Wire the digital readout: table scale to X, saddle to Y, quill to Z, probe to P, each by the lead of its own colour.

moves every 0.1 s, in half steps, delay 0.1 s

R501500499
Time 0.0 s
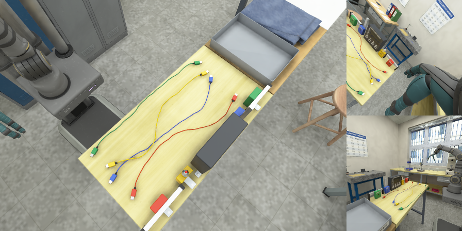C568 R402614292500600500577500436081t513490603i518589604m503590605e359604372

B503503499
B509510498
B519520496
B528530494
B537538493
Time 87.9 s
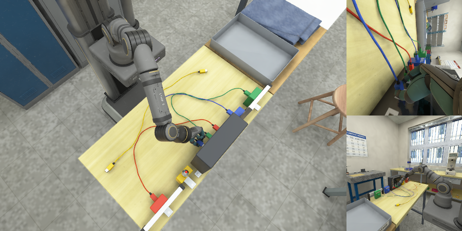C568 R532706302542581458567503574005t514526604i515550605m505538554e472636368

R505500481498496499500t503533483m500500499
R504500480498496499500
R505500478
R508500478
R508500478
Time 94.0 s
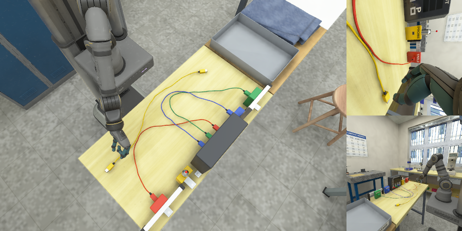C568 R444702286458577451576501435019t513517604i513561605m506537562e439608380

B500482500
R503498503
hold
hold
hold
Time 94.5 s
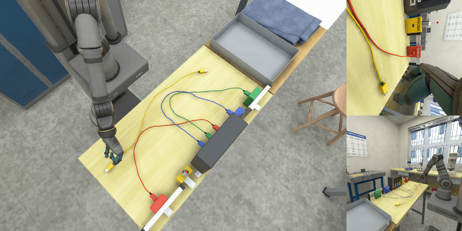C568 R442701284458577451576501435019t513517604i513561605m506537562e436608376

hold
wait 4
R497516495
R495534491
R490552484500502500500
R487558481
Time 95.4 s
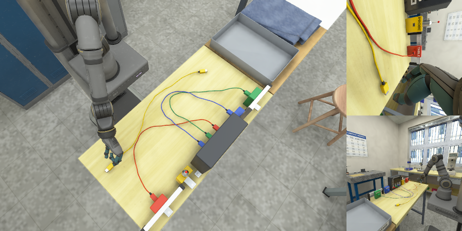C568 R441704283458577451576501435019t513517604i513561605m506537562e438609373

R488552483
R489542485
R491534490
R492528491
R495518493
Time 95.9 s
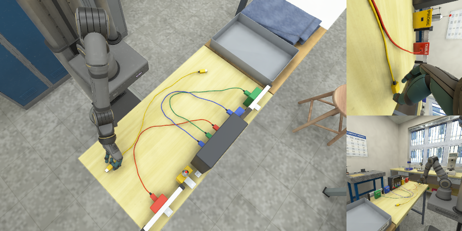C568 R439713280458577452576501435019t513517604i513561605m506537562e443614365

hold
hold
R498500499
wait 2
Rt500505500i500494500
R500502500
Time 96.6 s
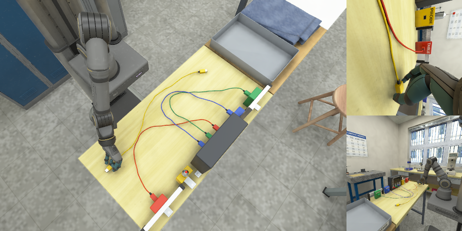C568 R438715279458577452576500435018t513518604i513560606m506537562e443615364

Ri500494500
Rt500504500i500494500
Rt500504500i500494500
Rt500504500i501494500
Rt500504500i501494500
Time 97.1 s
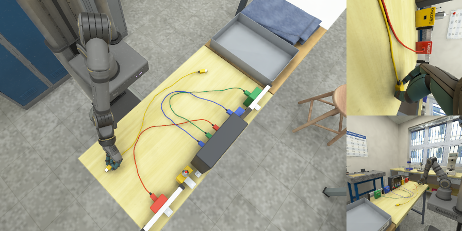C568 R438716279458577452576500435008t513524604i513552606m506537562e443615364

R500498500t500504499i501494498
R503486503t501509497i502490496m500500498
R509472508500498500500t501513495i502486494m500500497
R523450514498488499500i502488495
R536434519500476500500t502514496i502487495m500500497
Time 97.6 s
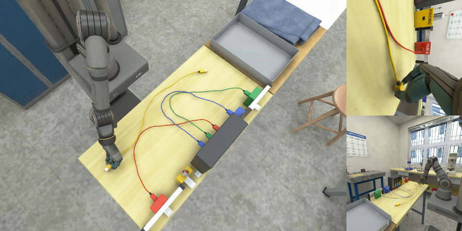C568 R439713280458577451576500435006t513524604i513550605m506537560e443614366

R553430521500458500500
R564434520500442500500m500500497
R575444513498432499500
R582456511498428499500
R589470509500426500500t501514496m500500498
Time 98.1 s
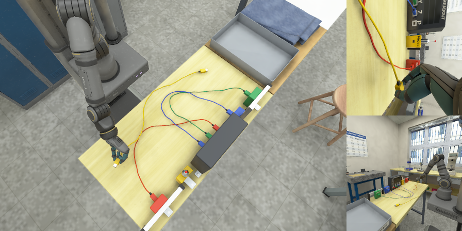C568 R452700283479576439594499466006t513525604i514550605m506537556e430607373

R593482510502424501500
R593490510502424501500
R595496508503424500500m500500498
R595502508503424500500
R596508507501426498500
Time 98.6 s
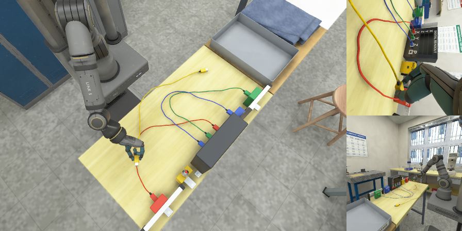C568 R472697285511576436599500516006t513525604i514550605m506537554e432610367

R593514507500426500500
R594520505500426500500
R592528501500426500500
R591536497500430500500
R577540491501446498500
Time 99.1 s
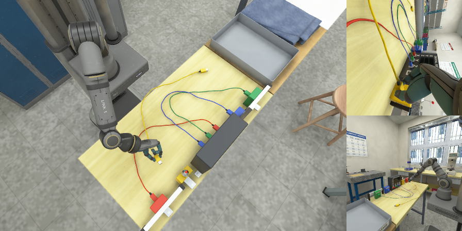C568 R491701286539577449579500562006t513525604i514550605m506537553e440620355

R561538489501466498500
R537526489
R519514493498494499500
hold
hold
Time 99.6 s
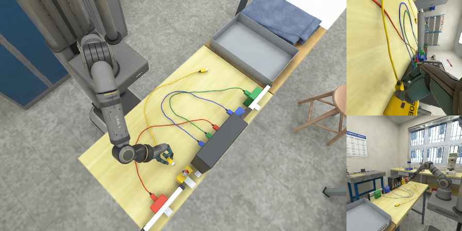C568 R499706284547577456569499573006t513525604i514550605m506537553e444628348

hold
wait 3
R509498489
R521496478502502501500
R528496469
R532496467504504501500
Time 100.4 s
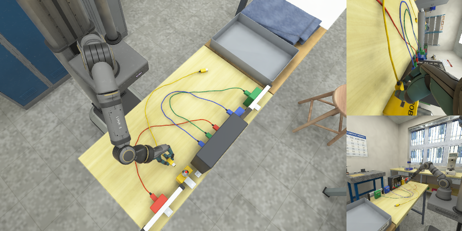C568 R501706283547577456569500573006t513525604i514550605m506537553e445630347

R526498472
R521500478
R516500484
R513500487
R513498487
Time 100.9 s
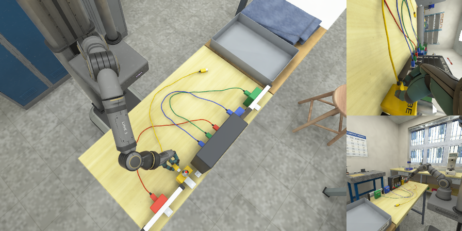C568 R505706278546578457570499572006t513525604i514550605m506537553e446634345

R512500489
hold
hold
hold
hold
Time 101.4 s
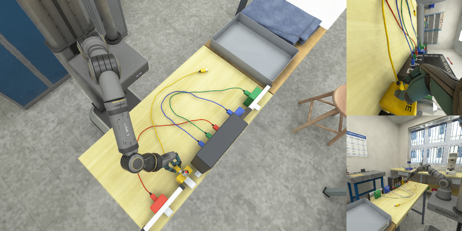C568 R507706276546578457570499572006t514525604i514550605m506537553e447636344

R504500493t502518494i502484494m500501500
R505500491498498499500t504528488i505474487
R506500487t504535482i507468481
R506500484498496499500
R507500480t503533483i507467480
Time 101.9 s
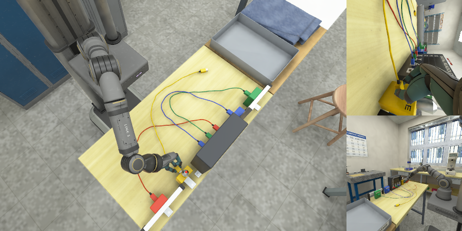C568 R508706276547577457569499573005t515527604i513550605m506538553e447638343

R508500478500496500500
R508500478
R508502478
R508502481
R507502482
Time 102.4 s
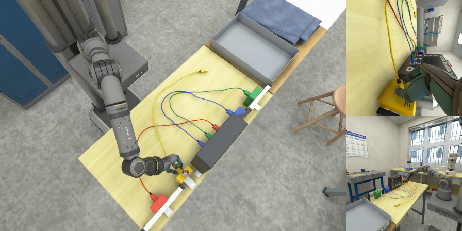C568 R509706274548578459567498574004t515528603i514551605m506538553e448641341

R507502482i507465479m500500499
hold
R502502488
R499502494497504500500
R499502502497506500500
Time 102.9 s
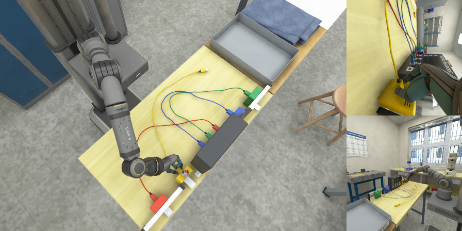C568 R509706274548578459567498574004t516528603i514551605m506538552e448641341

R499502507497508500500
R499502507500508500500
hold
hold
R500500503
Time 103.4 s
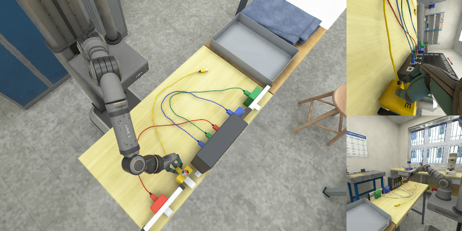C568 R508706275546577456570499572005t513526604i513550605m506538552e448637343

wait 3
Ri507467480
hold
hold
Rt503518493i503482492
R499500504t500499500i499500500
Ri500501500
R496498505t500499500i500502500
R490488515t501500500i500502500
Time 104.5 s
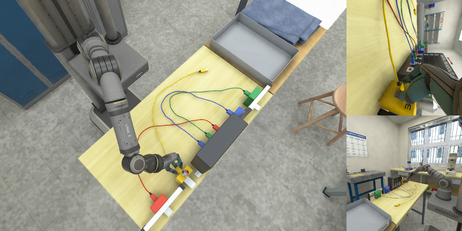C568 R508706276546578456570499571009t512523604i513552605m506538552e448637343

R484474531t501499500i500503500
R489458564507508498500t501494500i500508500m500499504
R499450595515516497500t501493500i500508500m500499503
R513454615529530493500m500498506
R525464620539542491500t500499500m500499506
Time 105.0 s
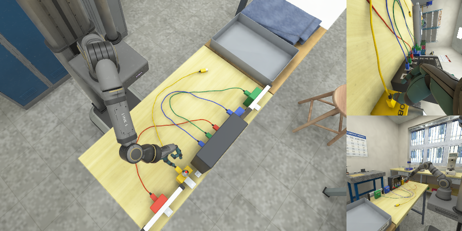C568 R507700285545579457573495568019t513517604i513559605m506537555e446628349

R533476616549550488500m499500505
R538482614551554488500m499501504
R536488613553554487500
R536490613553554487500
R532494612551554488500
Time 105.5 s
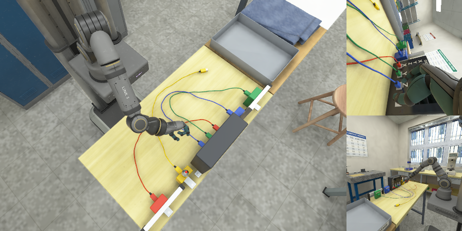C568 R514696311539588471591470530020t513517604i513561605m505537562e441613367

R530494614551554488500
R529496615551554488500
R526498615553556487500
R523500616553556487500
R521502616553556487500
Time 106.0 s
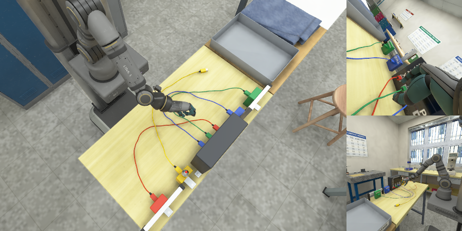C568 R520695334539591488590459483020t513517604i513561605m505537562e437608378

R519502615551554488500
R518502616551554488500
R514504615551556488500
R512506617553556487500
R511508615553556487500
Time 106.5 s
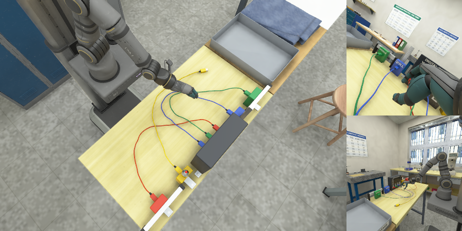C568 R524695357546589504572466439020t513517604i513561605m505537562e433605387

R509510617554556488500
R508512616554556488500
R505514616554556488500
R505522619549552488500
R505528619543546492500
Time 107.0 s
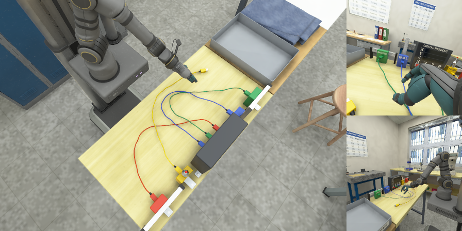C568 R526697381557580515541488410020t513517604i513561605m505537562e435605393

R508534600531534494500
R510536573
R506526539508510499500
R504516517
hold
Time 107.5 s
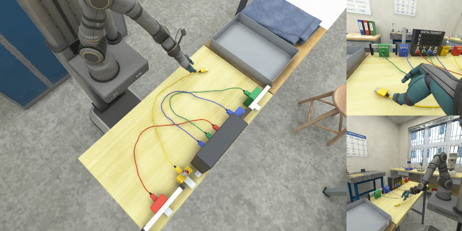C568 R528703395562577517527500404020t513517604i513561605m505537562e444608395

hold
hold
hold
hold
R500498497
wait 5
R520506504
R539514509
R558530515501500498500
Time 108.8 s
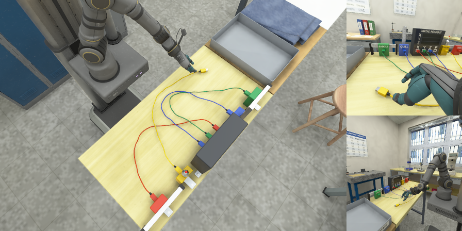C568 R529704396562577517527500404020t513517604i513561605m505537562e446609395

R563542516
R551548514
R538544511
R525538505
R516530503
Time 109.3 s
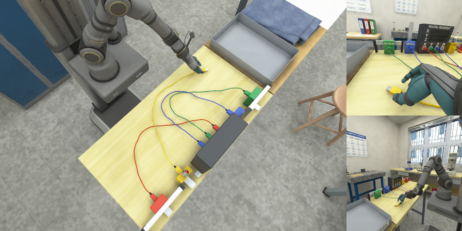C568 R539712399562576517527500404020t513517604i513561605m505537562e458616396

R510520500
hold
hold
hold
R498500499
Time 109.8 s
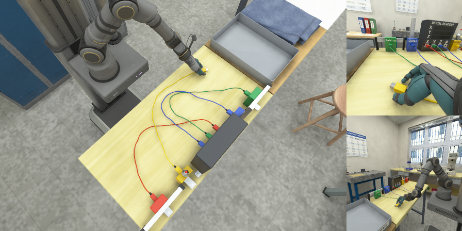C568 R541715399562576517527500404020t513517604i513561605m505537562e460618396

hold
Rt500505500i500495500
R500500497
Ri500495500
R500500497t500504500i500494500
Rt500504500i500495500
Ri500494500
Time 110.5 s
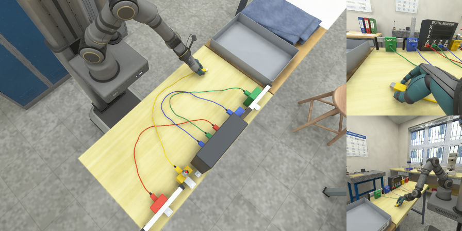C568 R541715399562576517527500404010t513523604i513554606m505537562e461618396

Rt499504500i500494500
Rt499500500i500498500
R497492497t500505499i501494498
R494480495t501510497i502489496m500500497
R486460483500502500500t501514496i502487495
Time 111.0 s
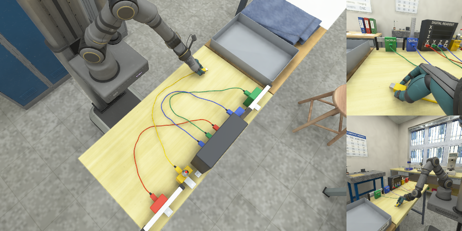C568 R541715399562576517527500404007t513524605i513551606m505537562e461618396

R478438464500506500500
R468426432500516500500t501515496i502486495m500500497
R462426396500530500500i502487495
R458438366500542500500m500500497
R458454348500550500500
